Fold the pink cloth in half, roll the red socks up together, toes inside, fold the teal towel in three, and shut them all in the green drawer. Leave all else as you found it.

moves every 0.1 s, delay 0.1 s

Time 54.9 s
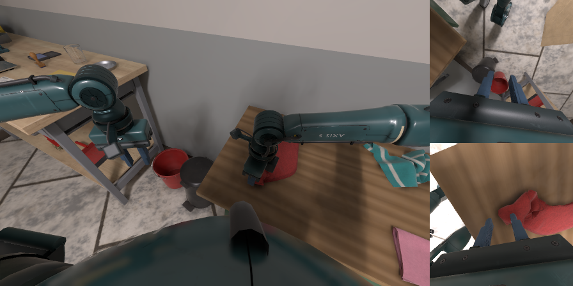C547 R526612319503600506552493585038e594539295 L446589318500600500401500488034e376536288

R501516499
R501519500
R500518500e496506502
R500515500
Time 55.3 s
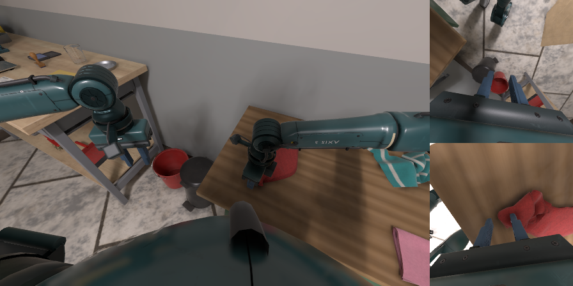C547 R526619319503600506552493585038e594543295 L446589318500600500401500488034e376536288

R500510500
R501506500
R501505499
hold
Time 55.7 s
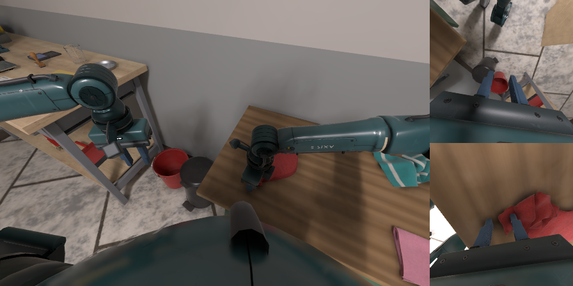C547 R526621319503600507552493585038e593543296 L446589318500600500401500488034e376536289

hold
R501504500499500500462
R502504501
R503503503
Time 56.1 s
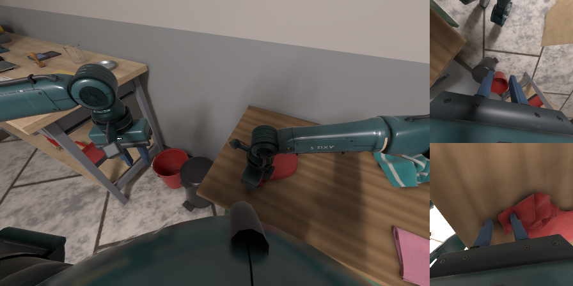C547 R527621319504600507552492585030e593543296 L446589318500600500401500488034e376536289

R503502503
R503502504
R503502504
R504502504
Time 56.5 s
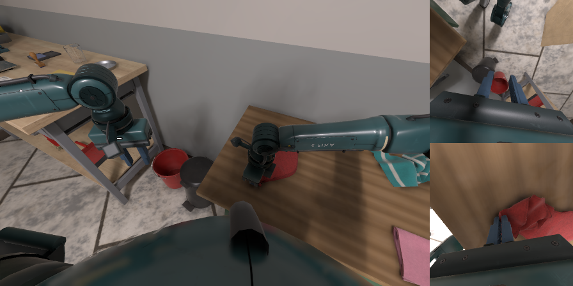C547 R528621321504600507552493585003e594543296 L446589318500600500401500488034e376536289

R503502504
R502502502
hold
hold
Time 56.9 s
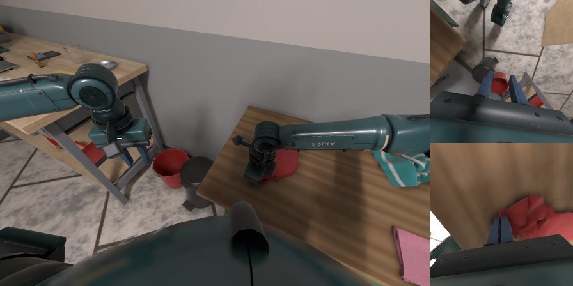C547 R528621322503600506552493585003e594543295 L446589318500600500401500488034e376536289

hold
R501501498
R501500496
R501500492
R499499489499500499500
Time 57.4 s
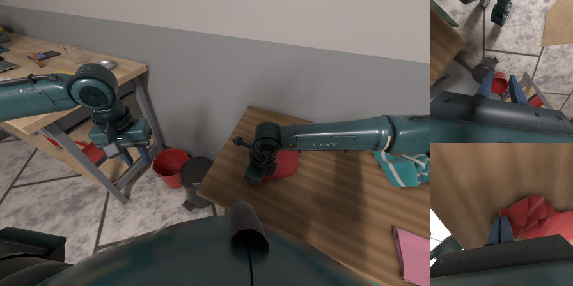C547 R528621320503600506552493585003e595543295 L446589318500600500401500488034e376536288

R497499488
R495500489
R495501491
R497501494
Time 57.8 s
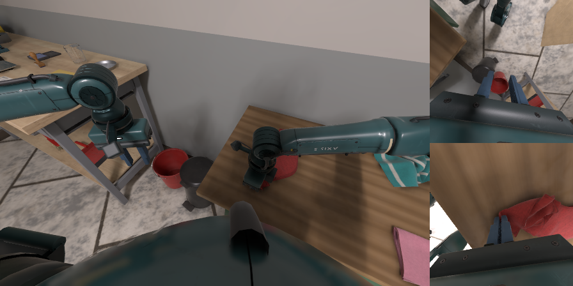C547 R527621316504600506552493585003e594543295 L446589318500600500401500488034e376536288

hold
R499501498
hold
hold
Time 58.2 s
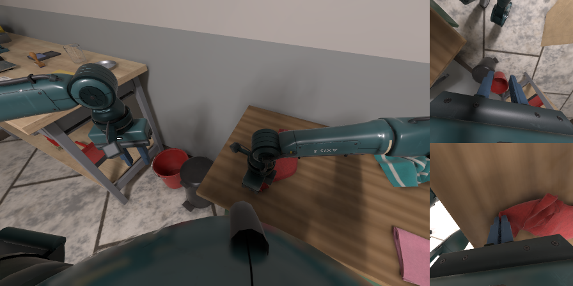C547 R527621315504600506552493585003e594543295 L446589318500600500401500488034e376536288

hold
R499500499
R498500497
R497500496
R497500495
R497500494499500501500
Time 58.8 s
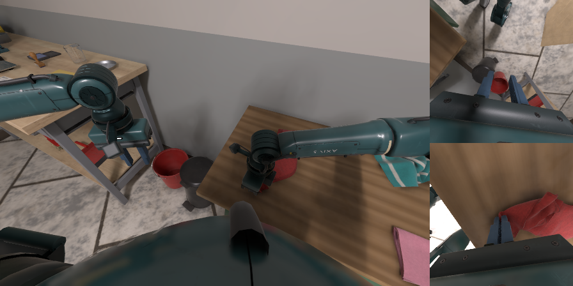C547 R526621314505600506552493585003e593543295 L446589318500600500401500488034e376536288

R497500494
R496500494
R495500493
R494500492
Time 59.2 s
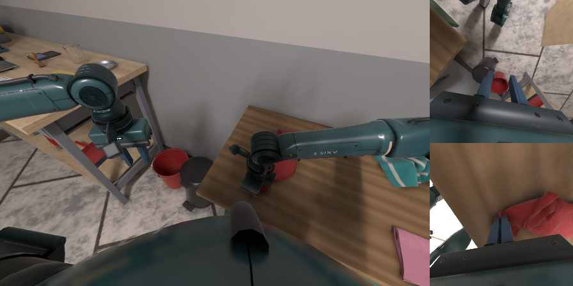C547 R526621313505600506553492585003e593543295 L446589318500600500401500488034e376536288

R494500491
hold
R499500500500500500500
R499500500499499501500
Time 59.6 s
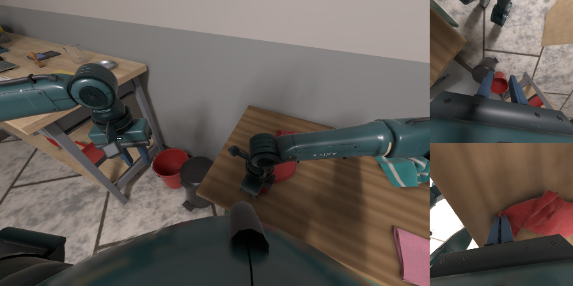C547 R525621312505600507553491584003e593543295 L446589318500600500401500488034e375536288

hold
hold
hold
hold
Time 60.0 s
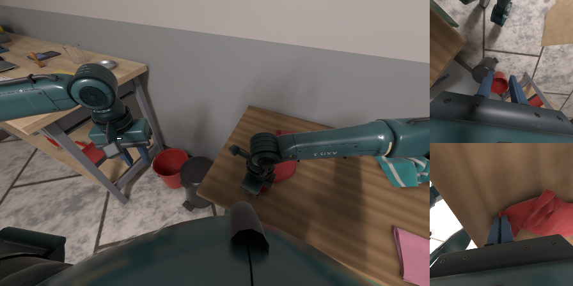C547 R526621313505600507553491584003e593543295 L446589318500600500401500488034e376536288

R496500495498499502500
R496501492497498503500
R496501491
R496500490
R496500488498498502500
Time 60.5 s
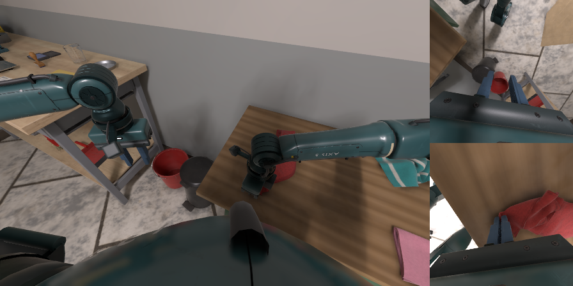C547 R526621312504600506553492585003e594544295 L446589318500600500401500488034e375536288

R495501488497498502500
R494501489
hold
hold
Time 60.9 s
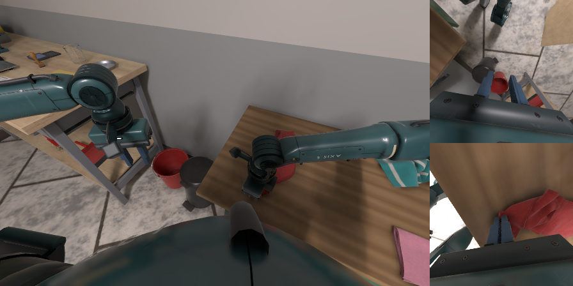C547 R526621310504600506552493585003e594544294 L446589318500600500401500488034e375536288

hold
R494500490
R493500488497498502500
R493501486
R493501486
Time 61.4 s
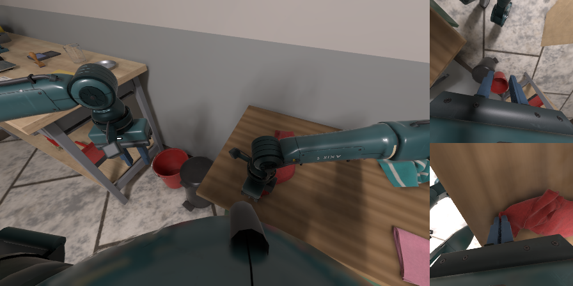C547 R525621309503600506552493585003e594544294 L446589318500600500401500488034e376536288

R493500486
R493500486
hold
hold
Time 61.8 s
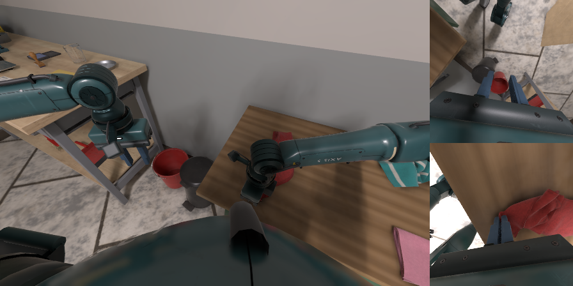C547 R524621307503600506552493585003e594544295 L446589318500600500401500488034e376536288

hold
R494501490
R493501488
R493500487
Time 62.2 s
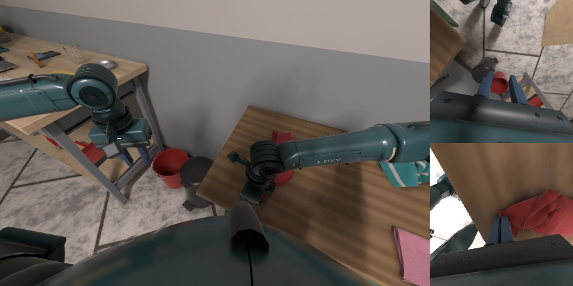C547 R524621306503600506552493585003e593545295 L446589318500600500401500488034e375536288

R494500487
R493501487
R493501488
R494500489
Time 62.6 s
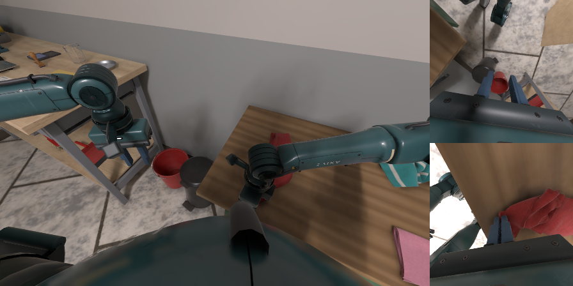C547 R523621304503600506552493585003e593545295 L446589318500600500401500488034e376536288

R495500491496498501500
hold
hold
R495501490498499501500
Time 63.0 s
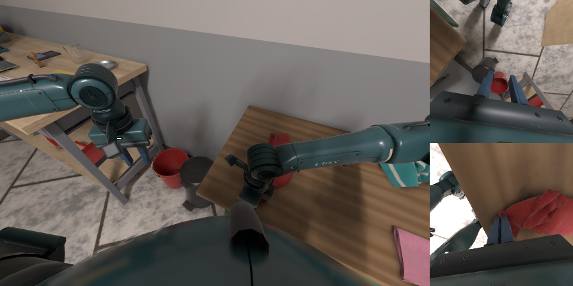C547 R523621304504600505552494585003e593545295 L446589318500600500401500488034e376536288

R494501488
R494500487
R494500487
R493501487
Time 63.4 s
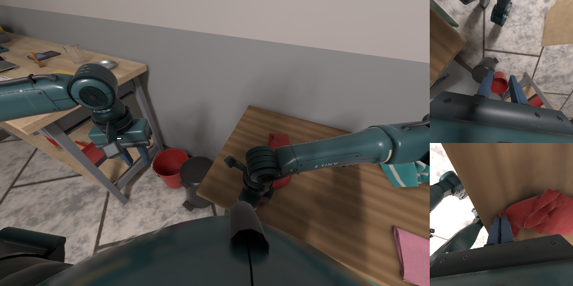C547 R522621302504600506552493585003e592545296 L446589318500600500401500488034e376536288

R494501487
R495500489
hold
hold
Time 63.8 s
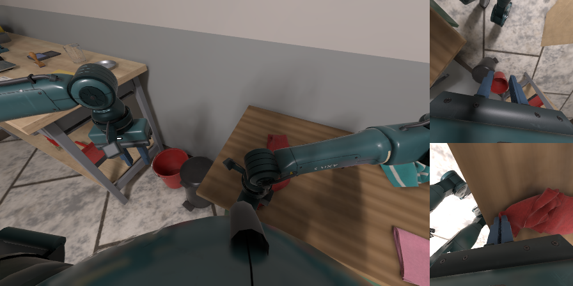C547 R521621301504600506552493585003e591545296 L446589318500600500401500488034e376536288

R494501488
R492501484
R492500481
R491500480497499502500
R491501480
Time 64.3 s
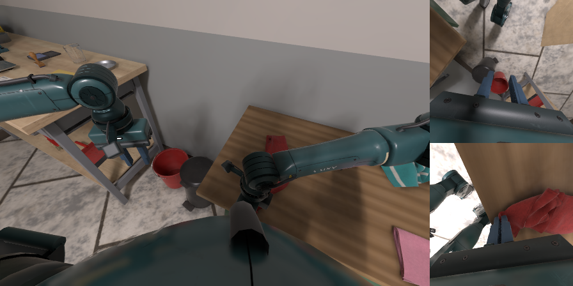C547 R520621297504600506552493585003e590546297 L446589318500600500401500488034e376536288

R491500481
R492500481
R492500482
hold
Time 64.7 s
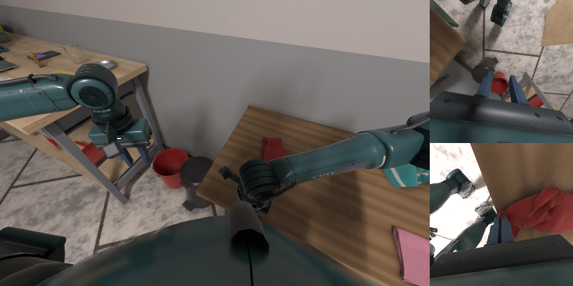C547 R518621293503600506552493585003e588548298 L446589318500600500401500488034e376536288

hold
hold
R495501488
R493501484
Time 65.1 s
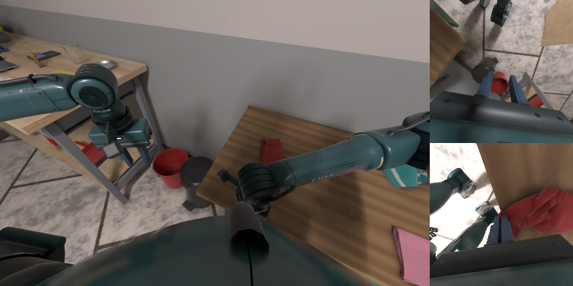C547 R517621291503600506552493585003e587548298 L446589318500600500401500488034e376536288

R493501483
R493501484
R494501486497498501500
hold
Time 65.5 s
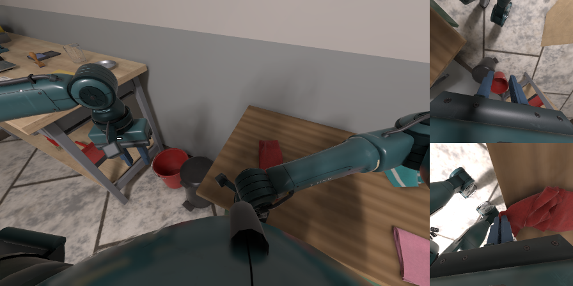C547 R516621288503600506552493585003e586549299 L446589318500600500401500488034e376536288

hold
hold
R496500489
R494500486
R493500484497499501500e493501503
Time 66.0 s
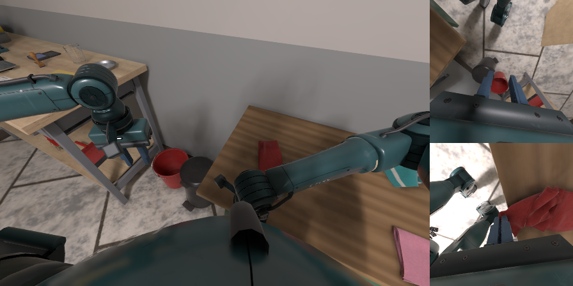C547 R515621287503600506552493585003e585549299 L446589318500600500401500488034e376536288

R494500484
R496500490
hold
hold
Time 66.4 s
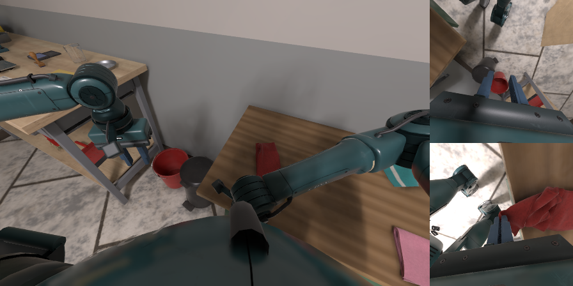C547 R514621285503600505552494585003e583549300 L446589318500600500401500488034e376536288

hold
R496500491
R494499488498499500500
R493499487
R492499486
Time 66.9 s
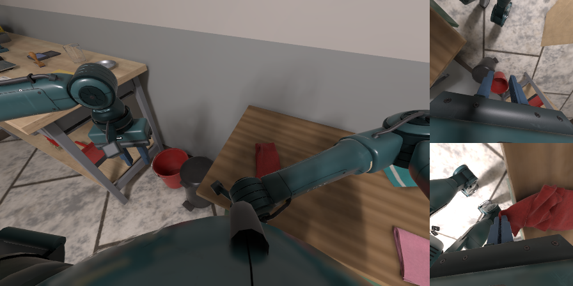C547 R513621283505600506552492585003e581549300 L446589318500600500401500488034e376536288

hold
hold
hold
R493499486
